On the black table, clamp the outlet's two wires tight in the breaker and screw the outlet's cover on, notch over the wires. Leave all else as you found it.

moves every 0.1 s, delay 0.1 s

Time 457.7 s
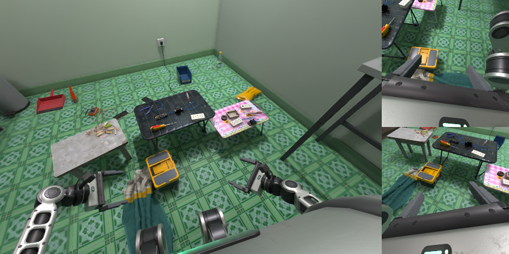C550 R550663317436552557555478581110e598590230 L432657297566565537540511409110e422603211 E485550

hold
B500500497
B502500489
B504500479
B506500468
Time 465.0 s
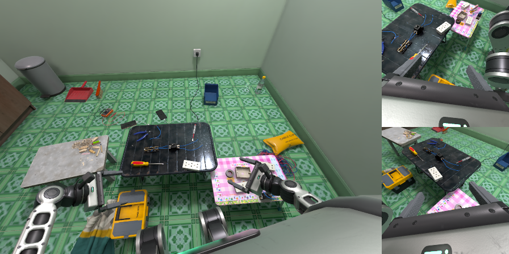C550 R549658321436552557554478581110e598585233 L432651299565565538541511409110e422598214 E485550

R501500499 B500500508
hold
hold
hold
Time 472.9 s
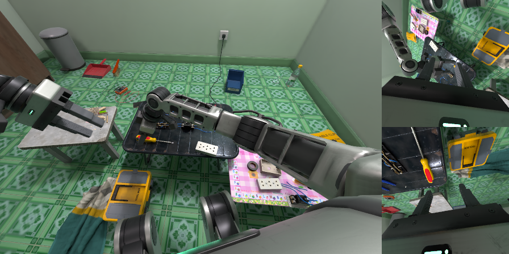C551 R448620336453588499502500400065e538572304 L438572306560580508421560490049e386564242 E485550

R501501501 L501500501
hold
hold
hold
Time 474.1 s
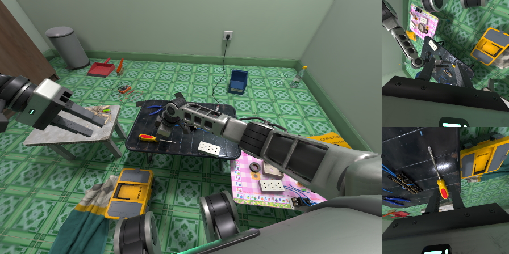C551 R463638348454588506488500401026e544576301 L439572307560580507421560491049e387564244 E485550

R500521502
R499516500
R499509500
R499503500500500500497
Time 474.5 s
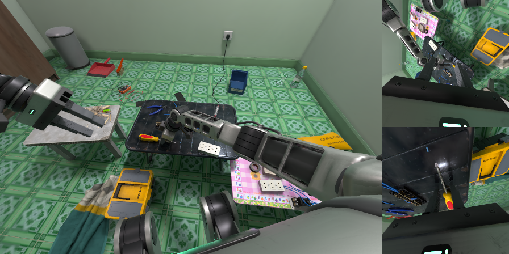C551 R464648350454588506486500401026e539577299 L439572307560580507421560491049e387564244 E485550

hold
hold
R500500500500500500476
hold
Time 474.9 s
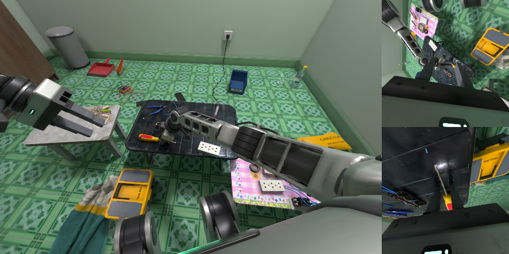C551 R463649350454588506486500401023e538577299 L439572307560580507421560491049e387564244 E485550

hold
hold
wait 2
R500489500 L503500501
R501477499500500501500 L506500503
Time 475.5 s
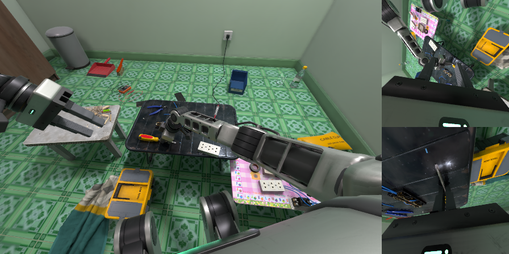C551 R464648350454588506486500401004e538577299 L439572307560580507421560491049e387564244 E485550

R503466496500499504500 L509499504
R506461490500497509500 L511500505
R511462479500495517500e550510492 L514500507
R516466470500493524500 L516500508
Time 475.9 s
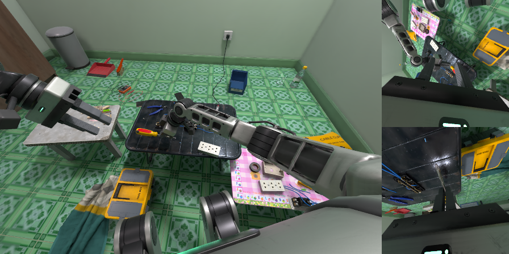C551 R466633347445583505489499401004e550578300 L443572309560580507421560491049e388565246 E485550

R519467466500492527500 L519500509
R520468466500492527500 L520500509500499500500
R521468466500492528500 L519500509
R521467466501492528500 L516500508
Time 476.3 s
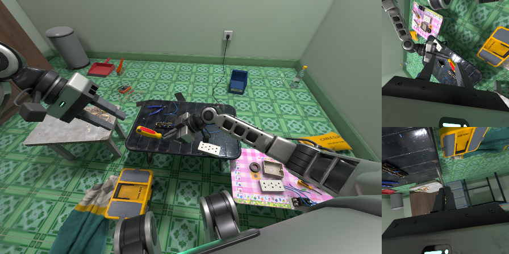C551 R473620334420560498500497400004e574584290 L451572313560580507421560490049e392565252 E485550

R516465469501493525500 L514500506
R508463474500495521500 L511499505
R498470484500497513500 L508500504
R492480494 L506500503
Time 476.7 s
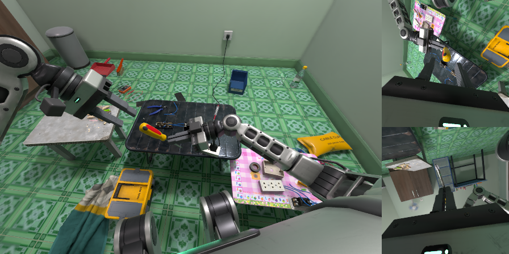C551 R480605320404527490511500401004e585588276 L457572316560580507421560490049e396566257 E485550

R493489499
R497497500500500501500
hold
hold
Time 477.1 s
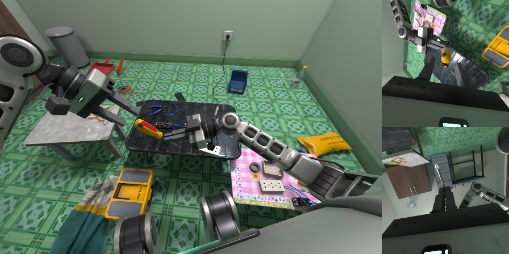C551 R478599318403523489512500401004e584588276 L458572316560580507421560490049e397566258 E485550

hold
L505509501500500499500
L511518501500500498494
L519528502500500498500
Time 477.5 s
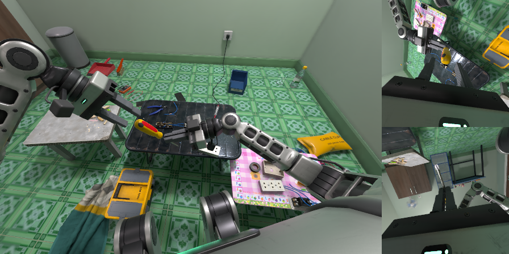C551 R478599318403523489512500401004e584588276 L460575317560579507421561490049e397567258 E485550

L526534503500500498494
L527534503
L523529502
L515520501
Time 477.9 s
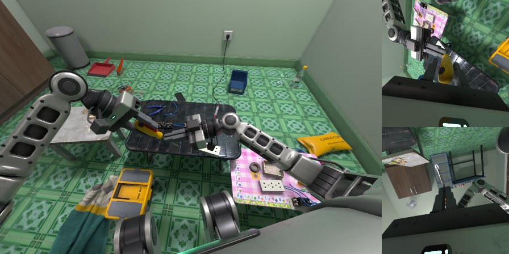C551 R478599318403523489512500401004e584588276 L471589318562578507423563490038e403574257 E485550

L509512501
L504506500
L502502500
hold
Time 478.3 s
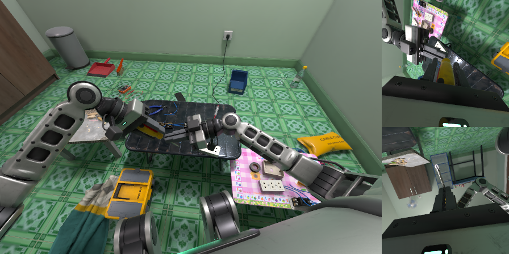C551 R478600319403523489512500401004e584588276 L474593318562578507423563490038e405576256 E485550

L501501500500500500462
hold
hold
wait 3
R498498500500500501516
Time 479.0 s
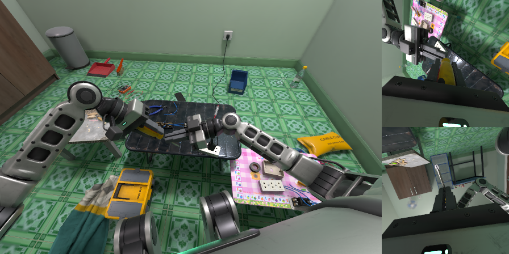C551 R478600319403524489512500401004e584588276 L474593318562578508422562490027e405576256 E485550

hold
hold
hold
R507498500 L498499501500499501500
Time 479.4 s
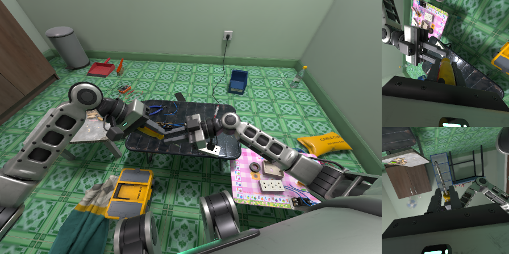C551 R478599319403523489512500401020e584588276 L474594318562578507423563490027e406576256 E485550

R517496502 L495500503499497501500
R520497504505497498500 L492502506498494502500
R514502506514493495500 L489503508497493503500
R502507507521490493500 L486503509496491504500
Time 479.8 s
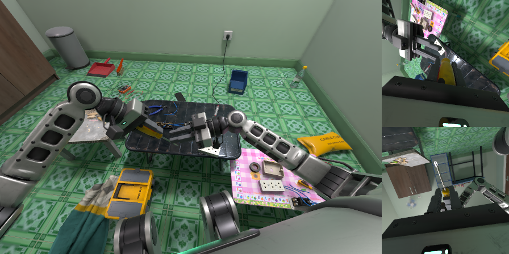C551 R483598319404524488513503401020e588586276 L472594320560579509422561485027e405576256 E485550

R490512507525489493500 L483504511496488505500
R483514507526488492497 L481505512495487505500
R481515507526488491500 L480505513495486505500
R482515508526489491500 L479505514495486506500
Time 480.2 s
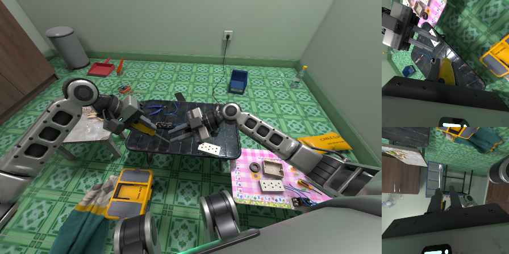C551 R480603323410540484531535412017e583585283 L465596324553584513422554468027e404574257 E485550

R482514508526489492500 L479505514495486506500
R482513509526489492496 L480505513495486505500
R482513509526489492500 L480505513494486506500
R482514509526489491500 L479505513494486506500
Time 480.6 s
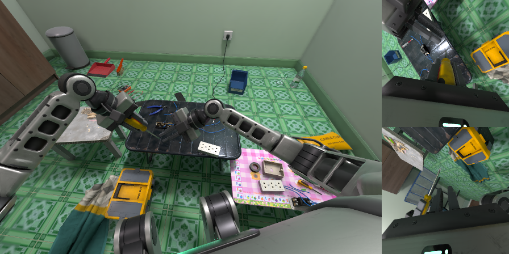C551 R472609326418556488551561439013e575583290 L456598330542589517427544448027e403572259 E485550

R482514509526489491500 L479505513495485506500
R482513509525488492497 L479506513495485506500
R482512509525488492500 L479505513495486506500
R482512510526489492500 L479505512495486506500
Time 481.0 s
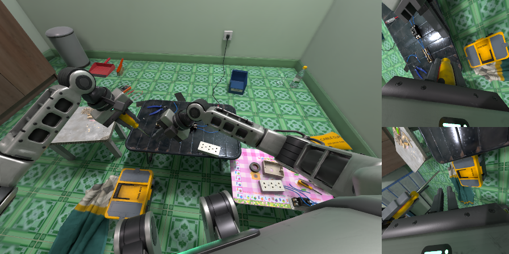C551 R464615330428569499567570477010e567581295 L446601336530594517438533429027e404569263 E485550

R482512510526489492500 L479504512495486506500
R482512510526489492500 L480505512495486505500
R481511510526489492500 L480504513495486505500
R481511511526489492497 L479505512494486506500
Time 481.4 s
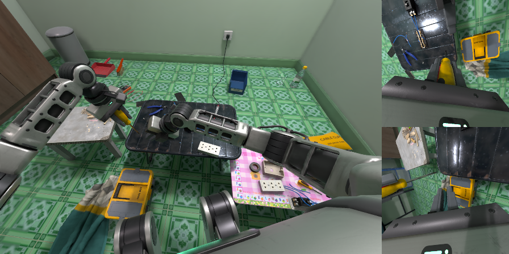C551 R456621335435574516576562517010e558580298 L437603342519597514453521414027e406566267 E485550

R482511511526489492500 L479504512495486506500
R481510510526488491500 L480504512495486506500
R481509510526488491500 L481504511495487506500
R482509510525489492495 L484504509496489505500
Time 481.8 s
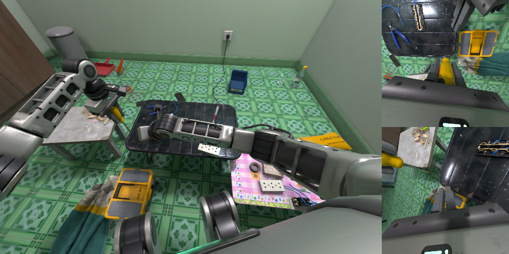C551 R447626339440572535576538552004e549579299 L428605347508599508471510405027e410562273 E485550

R483509509523490493500 L487503508497491503500
R485507507520491494500 L490502506498493503500
R489505505515494496500 L492501504498494503500
R493503503509496497500 L494500503
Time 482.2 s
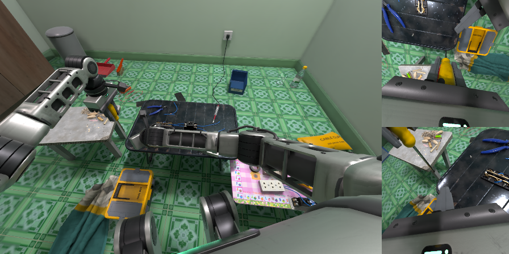C551 R440629343441565548570511571000e540579298 L422607350502600503484504401027e413558277 E485550

hold
R500500501501500500500 L500500500500500500500
hold
hold
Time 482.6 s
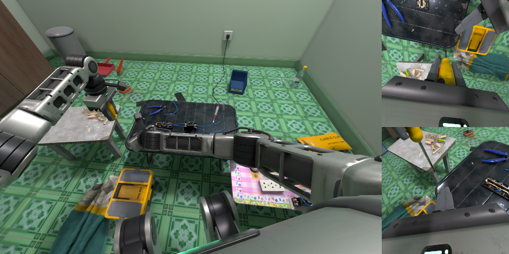C551 R437630344440561553566499575000e538579297 L420607351500600502488502401027e414556278 E485550

B500500496
B500500486
B500500471
R501500501 L501500501 B500500457
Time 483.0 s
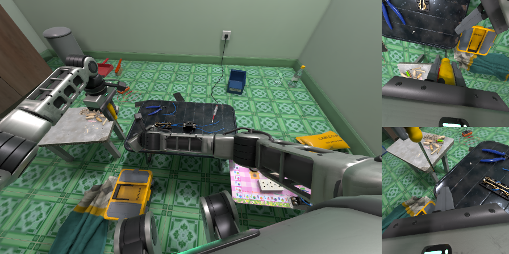C551 R438630344440560553566499575000e539579297 L420607351500600502488502401027e415556279 E485550

B500500446
R501500500 L501499501 B500500437
R501500500 B500500432
B500500431
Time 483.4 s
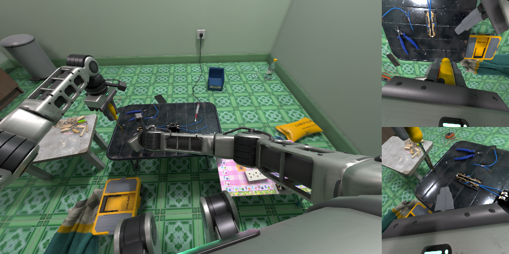C550 R444631345443560556570500572000e542580293 L427608353500600502484502401027e418557281 E485550

L500500500 B500500433
B500500438
B500500446
B500500458
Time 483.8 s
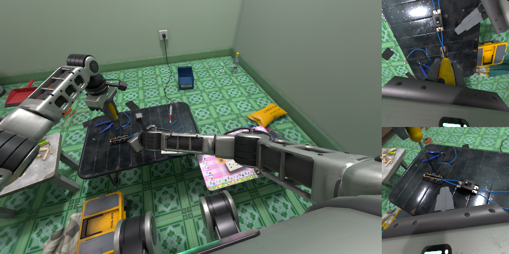C551 R439629346442560554568500573000e538578296 L421605354500600502486502401027e414555281 E485550

R499500500 L499499499 B500500472
B500500487
R498500499 L498500499
R499500499
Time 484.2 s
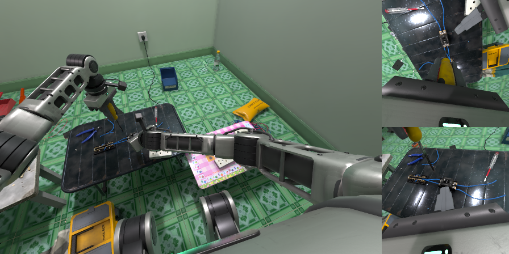C552 R438632343441560553567500574000e538581295 L421609350500600502487502401027e414558278 E485550

hold
hold
R500500500 L500500500
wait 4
R499511502 L500501500500496500500
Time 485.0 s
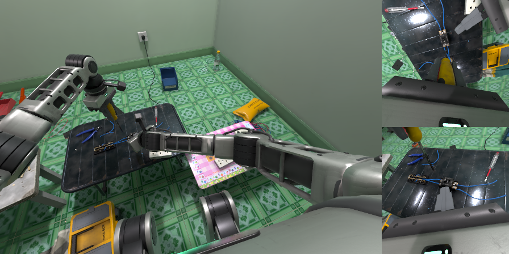C552 R438632343441561553567500574000e538581295 L420609350500600502488502401027e414558277 E485550

R499524504500501500500e489502495 L501503501500492500500
R498534507500501501500e481498495 L502509502500488500500
R497536511500501501500e472495493 L502515503500484500500
R497526512500501500500e472495492 L502518504500482499500
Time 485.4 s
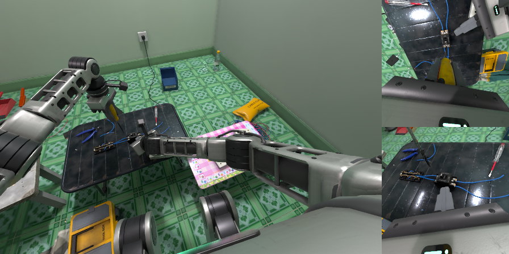C552 R437642345441560554567500574000e533581293 L421611351499600502499502400027e415559278 E485550

R496512511e478495493 L503516504500483500500
R498504507e488496496 L502511503500487500500
Re496498499 L501506502500491500500
L499502501500495500500
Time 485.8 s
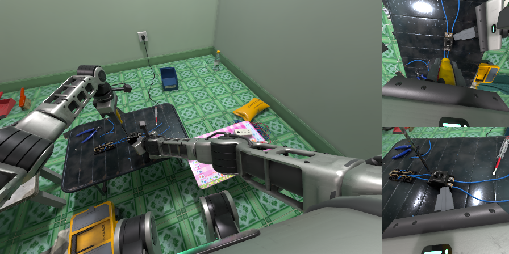C552 R436649349441560554568500573000e523579291 L422618352500600501525501403027e420560279 E485550

hold
hold
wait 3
L500503500
L500505501500501500500
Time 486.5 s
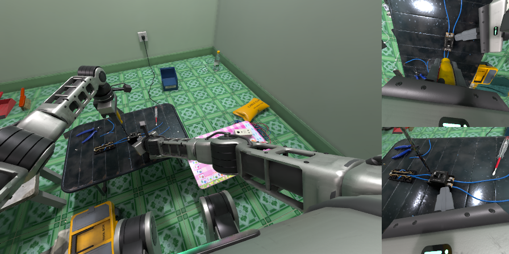C552 R436649349442560554568500573000e523579291 L421619352500600501528501404027e420560280 E485550

L501506501
L500504501
L500503500
L500502500
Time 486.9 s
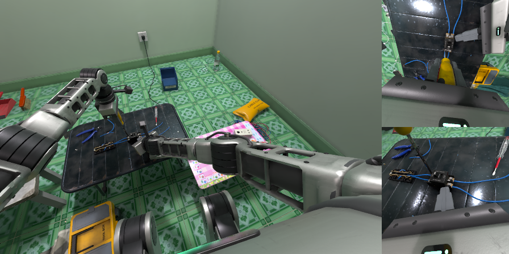C552 R436649349442560554568500573000e523579291 L422621353500600501527501404027e422560280 E485550

L500502500
hold
L500501500
L500501500
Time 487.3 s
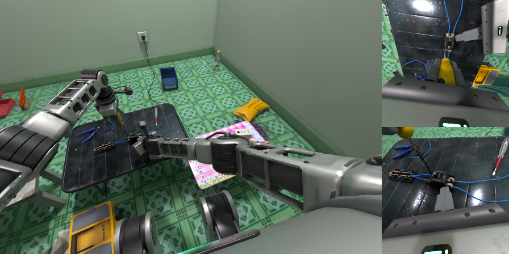C552 R436649349442560554568500573000e523579291 L421622353500600501527501404027e422560280 E485550

L500502499
hold
L500502499
L500502499500500500500
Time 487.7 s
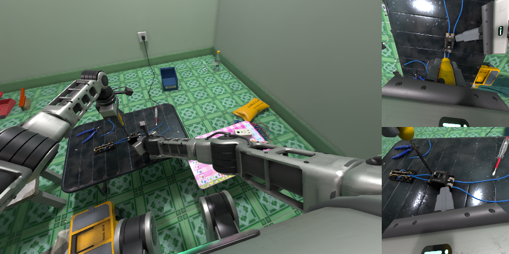C552 R436649349442560554568500573000e523579291 L421622353500600502527502404027e422560280 E485550

hold
hold
L500503499500513500500
L501504499500529500500
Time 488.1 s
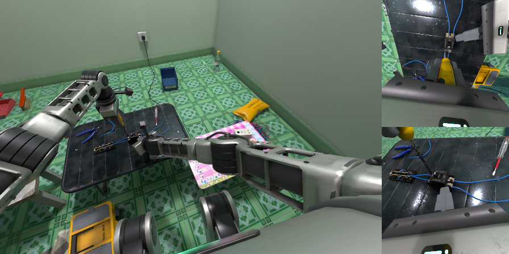C552 R436649349442560554568500573000e523579291 L422622353499600502527502404027e422560280 E485550

L501504499500541500500
L501504499499549500500
L501504499499553500500
L501504498500553501500
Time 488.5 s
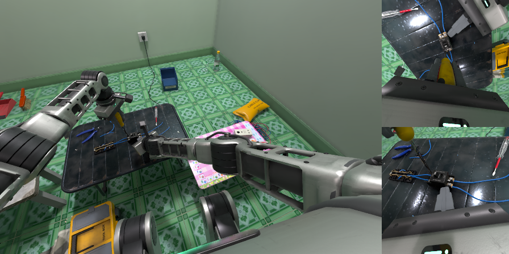C552 R436649349441560554568500573000e523579291 L422622353500600502470502405027e421560280 E485550

L501504498500553500500
L501504499499554500500
L501504498499554501500
L501504498499554501500
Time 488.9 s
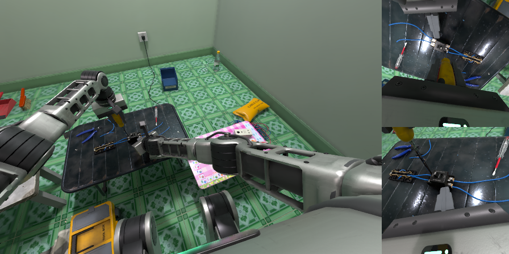C552 R436649349441560554568500573000e523579291 L422622352500600502415501447027e420559280 E485550

L501504498499554500500e497496501
L500504498499553500500
L500504498499553500500
L500504498499554501500
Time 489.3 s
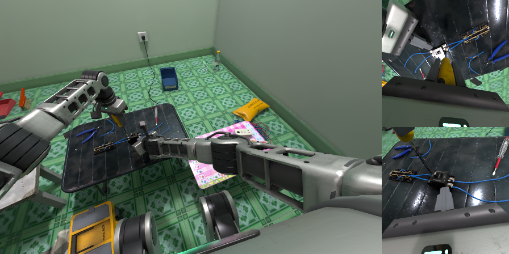C552 R436649349441560554568500573000e523579291 L422622352500600502406500535027e419558280 E485550

L500504498499554501500
L499504498499554500500
L499504498499554500500
L499504498499553501500
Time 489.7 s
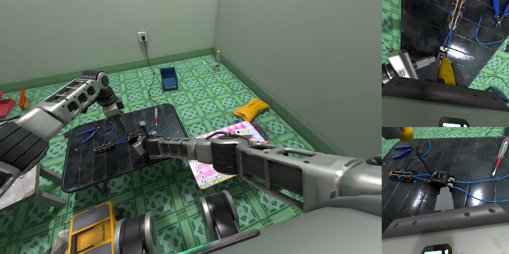C552 R436649349441560554568500573000e523579291 L422622352500600501462499592027e418557280 E485550

L500504498499553501500
L499504498499554500500
L499504498499554500500e498497500
L499504499499552501500e498495500
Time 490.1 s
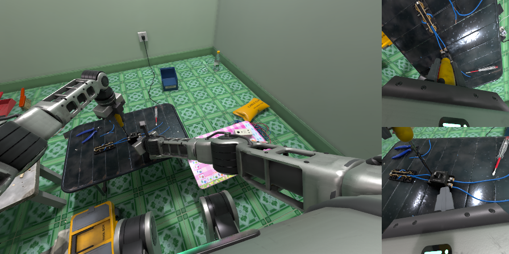C552 R436649349441560554568500573000e523579291 L422622352499600501541499591027e418557280 E485550

L499504499499541501500
L499504499499528500500
L499504498500515500500
hold
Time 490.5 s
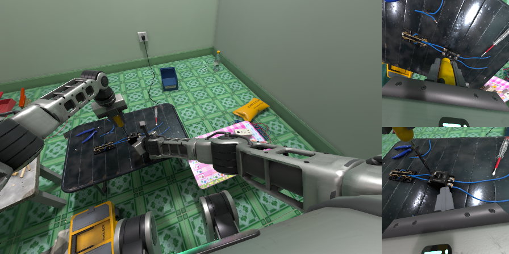C552 R436649349441560554568500573000e523579291 L422622352499600501586500551027e417555281 E485550

L500504499499501500500
L500504499
hold
hold
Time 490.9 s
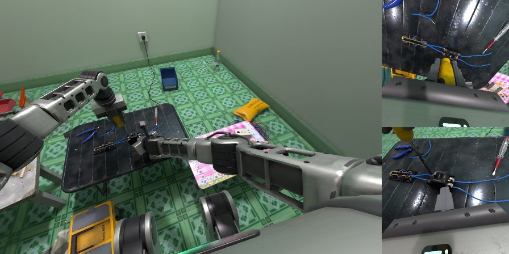C552 R436649349441560554568500573000e523579291 L422622352499600501588500547027e417555280 E485550

L499502499499495500500
L499499500499491500500
L500495500500494500500
L500492501500496500500
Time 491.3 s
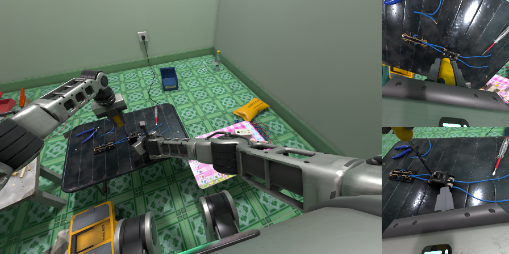C552 R436649349442560554568500573000e523579291 L421622352499600501585500553027e417555281 E485550

L500490500500488500500
L501489500500476500500
L500493500500461500500
L500498500500449499500
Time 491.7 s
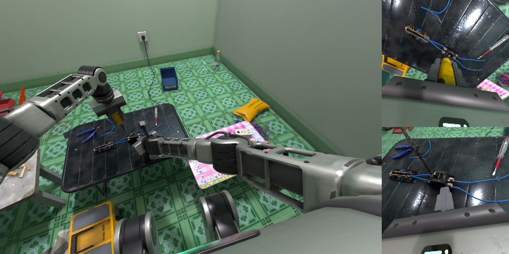C552 R436649349442560554568500573000e523579291 L422618352499600501572500569027e416554280 E485550

L501501499500445499500
L501500500500444500500
L501499500500444500500
L501500500500444499500
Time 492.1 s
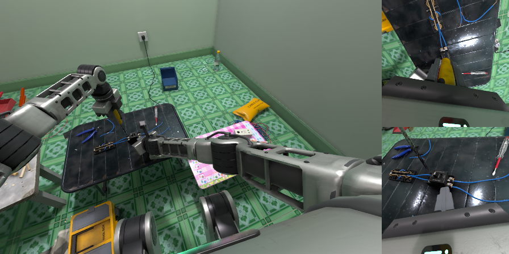C552 R436649349442560554568500573000e523579291 L422618352500600501500499600027e417555280 E485550

L501500500500444499500e500501499
L501500500500444499500
L499500501501444500500
L500500501500444500500
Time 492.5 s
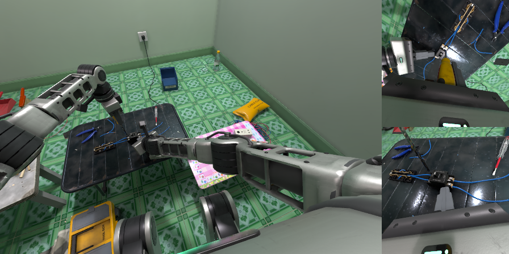C552 R436649349441560554568500573000e523579291 L422617352500600501424500565027e417556280 E485550

L501499501500444499500
L500500501500444499500
L499500501500444499500
L500500500500444499500e500501499
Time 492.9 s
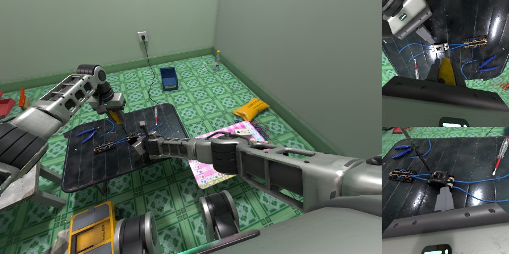C552 R436649349442560554568500573000e523579291 L422618352500600501401501485027e418558280 E485550

L500500500500444500500
L499500501500444500500
L499500501501444499500
L499500500501444499500
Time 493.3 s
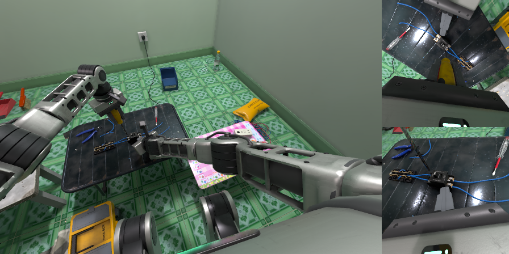C552 R436649349442560554568500573000e523579291 L422618353500600502447501415027e419559280 E485550

L499501499500444499500
L499501500500446499500
L499501500500456500500
L500501500500469500500
